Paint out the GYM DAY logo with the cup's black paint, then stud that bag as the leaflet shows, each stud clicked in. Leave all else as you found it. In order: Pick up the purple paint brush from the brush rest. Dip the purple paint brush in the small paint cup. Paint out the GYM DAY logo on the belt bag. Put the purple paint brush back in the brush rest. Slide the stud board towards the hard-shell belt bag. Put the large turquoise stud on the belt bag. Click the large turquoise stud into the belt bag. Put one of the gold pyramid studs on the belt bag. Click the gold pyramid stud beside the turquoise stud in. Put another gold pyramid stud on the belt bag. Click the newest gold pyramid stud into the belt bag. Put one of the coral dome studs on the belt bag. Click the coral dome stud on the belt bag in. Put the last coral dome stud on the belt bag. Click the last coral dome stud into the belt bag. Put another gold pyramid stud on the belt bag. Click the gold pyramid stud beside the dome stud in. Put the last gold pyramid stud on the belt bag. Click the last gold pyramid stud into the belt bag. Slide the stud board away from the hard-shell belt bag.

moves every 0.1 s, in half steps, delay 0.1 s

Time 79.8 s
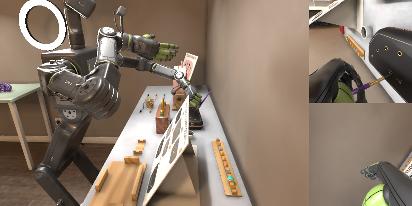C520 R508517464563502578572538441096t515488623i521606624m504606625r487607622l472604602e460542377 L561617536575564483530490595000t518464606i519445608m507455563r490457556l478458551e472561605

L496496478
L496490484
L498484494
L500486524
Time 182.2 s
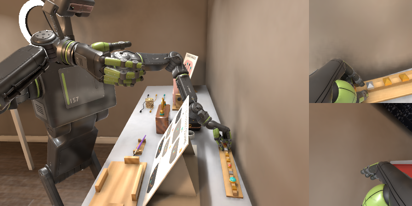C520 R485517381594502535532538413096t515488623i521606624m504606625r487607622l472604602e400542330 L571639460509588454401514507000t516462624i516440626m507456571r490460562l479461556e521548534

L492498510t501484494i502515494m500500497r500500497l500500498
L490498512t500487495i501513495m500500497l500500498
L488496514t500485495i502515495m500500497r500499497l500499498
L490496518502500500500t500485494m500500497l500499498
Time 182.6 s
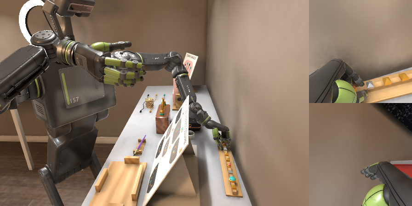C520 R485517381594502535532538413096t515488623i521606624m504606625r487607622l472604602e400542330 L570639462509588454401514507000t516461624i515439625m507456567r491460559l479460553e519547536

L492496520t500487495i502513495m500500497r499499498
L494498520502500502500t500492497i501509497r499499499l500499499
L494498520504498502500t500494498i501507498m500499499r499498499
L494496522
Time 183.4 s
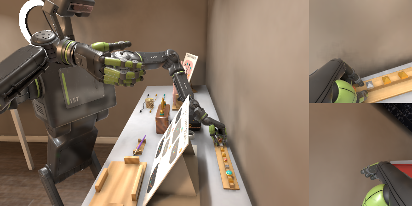C520 R485517381594502535532538413096t515488623i521606624m504606625r487607622l472604602e400542330 L568639471508590458401513507000t516462624i515439625m506455564r490457557l478459551e515545541

L494496524504500500500t499492498i501508498l500500501
L494498522504500500500t499493498i501507498
L494498520504500502500r500500501
L494498522
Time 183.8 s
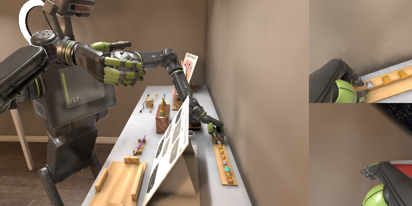C520 R485517381594502535532538413096t515488623i521606624m504606625r487607622l472604602e400542330 L568639476508592460401512507000t516462625i515439625m506455564r490457557l478459552e513544544

L496496520502498500500t500491497i502509497l501500500
L496498512t500493498i501507498m500500499r500500499
hold
Lm501500500
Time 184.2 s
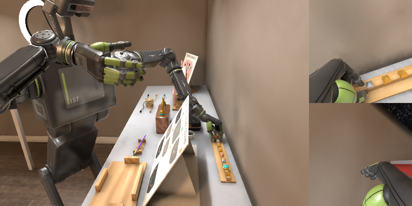C520 R485517381594502535532538413096t515488623i521606624m504606625r487607622l472604602e400542330 L567639479508592462401511507000t516462625i516439625m506455564r490457557l479459552e512543545

Lt499491497i501509497
L498496504t500489496i502512496l500500499
L500496518504500502500t499493498i501508498
L502496532506500502500i501507498m499500500
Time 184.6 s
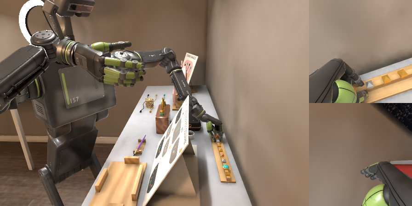C520 R485517381594502535532538413096t515488623i521606624m504606625r487607622l472604602e400542330 L567639480507592462401511507000t516462625i516439625m507455564r490458557l478459551e511543545

L503496538506500500500
L503498538506500500500l500500501
L503498538506500500500r500500501
L503496540506500500500
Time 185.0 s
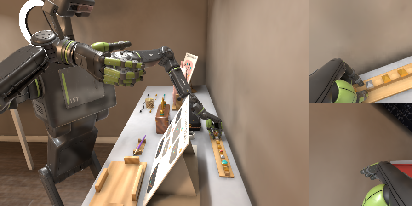C520 R485517381594502535532538413096t515488623i521606624m504606625r487607622l472604602e400542330 L568639488506594466401509507000t516462625i516439625m506455564r490458557l478459552e509541548

L503496540508500502500t500491497i502509498
L505498540508500502500t500493497i501507498r500500499l501500499
L503498538506500500500l501500500
L503496540506500500500t499492497i500508497
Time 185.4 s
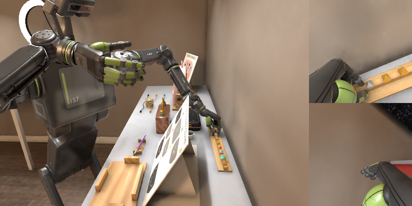C520 R485517381594502535532538413096t515488623i521606624m504606625r487607622l472604602e399542330 L570639497506596472401508508000t516462624i516439625m506455564r490458557l478459552e506539550

L503496540506500500500t499492498i501507498
L503496540508500500500
L503496538508500502500t500492498m500500501
L503498540506498502500
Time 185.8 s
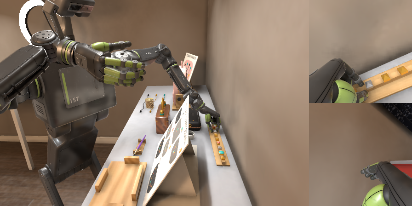C520 R485517381594502535532538413096t515488623i521606624m504606625r487607622l472604602e399542330 L571639506505597477401507508000t516462625i516439625m506455564r490458557l479459552e504537552

L503498538506500500500
L503496540508500500500
L503496540508500500500
L503498540506500500500t500493498
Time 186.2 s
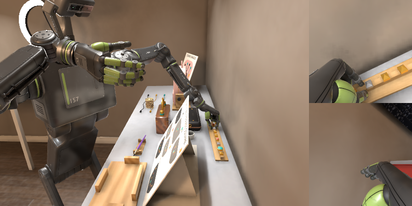C520 R485517381594502535532538413096t515488623i521606624m504606625r487607622l472604602e399542330 L572639515505598482401506509000t516462625i516439625m506455564r490458557l479459552e503536552

L503498540506500502500
L503496540506500502500r500500501
L503496540508500500500
L505496538508500500500
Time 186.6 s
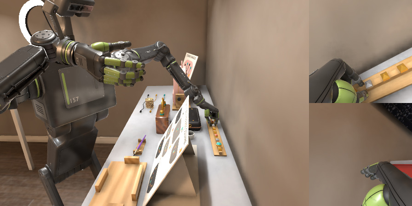C520 R485517381594502535532538413096t515488623i521606624m504606625r487607622l472604602e399542330 L573639523503599486401505509000t516462625i516439625m506455564r490458557l479459552e502535553

L505496538506498500500
L503498538506498500500
L500498536506500500500
L500496530506500500500
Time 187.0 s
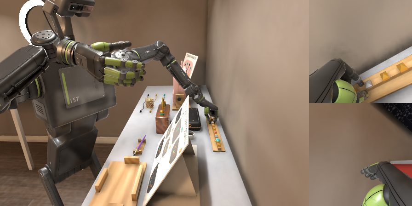C520 R485517381594502535532538413096t515488623i521606624m504606625r487607622l472604602e399542330 L574639532503600491400504509000t516462625i516439625m506455564r490458558l479459552e501534553

L500496516
hold
L498498498500500500500
hold
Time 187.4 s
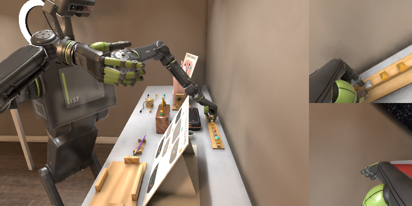C520 R485517381594502535532538413096t515488623i521606624m504606625r487607622l472604602e399542330 L575639535503600493400504509000t516462625i516439625m506455564r490458558l479459552e501534553

hold
hold
hold
L498498498
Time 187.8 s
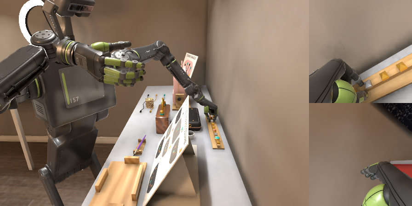C520 R485517381594502535532538413096t515488623i521606624m504606625r487607622l472604602e399542330 L575639535503600493400504509000t516462625i516439625m506455564r490458558l479459552e501534553

hold
hold
Lt500496499i500504499
L498498498t501500500i500501500
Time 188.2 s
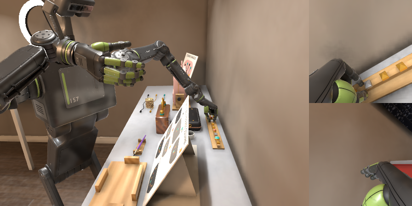C520 R485517381594502535532538413096t515488623i521606624m504606625r487607622l472604602e399542330 L575639535503600493400504509000t516462625i516439625m506455564r490458558l479459552e501534553

Lt500502500i500498500
Lt500504500i500496500
Lt500511500i500492500m500500502r500500502l500501502
Lt500509500i500494500m500502504r500500503l500502504
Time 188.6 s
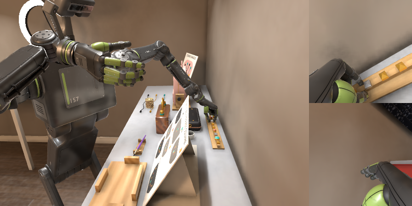C520 R485517381594502535532538413096t515488623i521606624m504606625r487607622l472604602e399542330 L575639535503600493400504509005t516465625i516436626m506455565r490458558l479459552e502534553

Li499499500m500501503r500500504l500501503
Lm500502504r500502505l500500503
L498488500m500501504l500500503
L498474500t499500500r500501503l500500502
